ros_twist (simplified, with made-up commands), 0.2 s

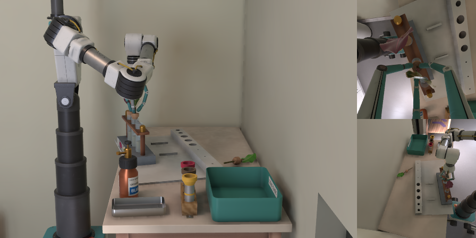R 301 -68 207, 0 0 -100, 81 -59 0, 21, tips 0 -18 199, 13 8 199, -15 9 199. Base. Camera 442 -2296 705, 2 97 -24, 100 -2 0

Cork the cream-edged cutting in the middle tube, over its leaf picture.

twist: {linear: {x: 0.002, y: -0.001, z: 0.001}, angular: {x: 0.00, y: 0.00, z: 0.00}}
gripper: {position: 0.011}
thumb: {thumb_x: 0.000, thumb_y: 0.012, thumb_z: -0.004}
index: {index_x: -0.021, index_y: -0.012, index_z: -0.002}
middle: {middle_x: 0.016, middle_y: -0.006, middle_z: -0.001}
cmd_vel: {linear: {x: 0.000, y: 0.000}, angular: {z: 0.00}}
